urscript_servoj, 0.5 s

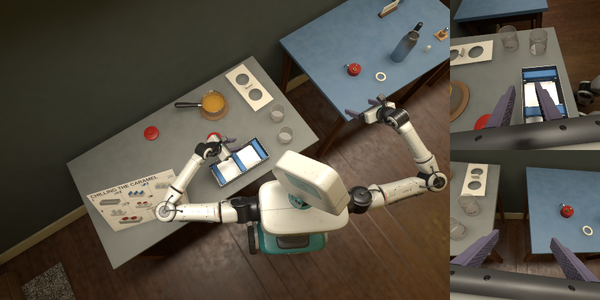R joints 71 82 -43 116 -90 78 15, 494 -357 285, 61 21 -76, 32 -95 0, 112. L joints 40 91 -34 129 -70 56 -24, 401 235 185, 34 -56 -75, -85 -52 0, 42. Torso joints 385. Base. Camera -129 218 1630, 33 5 -94, -7 -99 -8
servoj([1.2455, 1.4379, -0.7536, 2.0178, -1.5671, 1.3546, 0.2533]) # right
rq_move(32) # right
servoj([0.7030, 1.5840, -0.5957, 2.2476, -1.2158, 0.9797, -0.4273]) # left
rq_move(171) # left
set_torso([0.385])
set_base([0.000, 0.000, 0.0000])

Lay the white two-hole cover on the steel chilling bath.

servoj([1.2468, 1.4428, -0.7512, 2.0238, -1.5625, 1.3552, 0.2551]) # right
servoj([0.7023, 1.5971, -0.5969, 2.2537, -1.2065, 0.9702, -0.4327]) # left
set_base([0.107, -0.007, -0.1240])
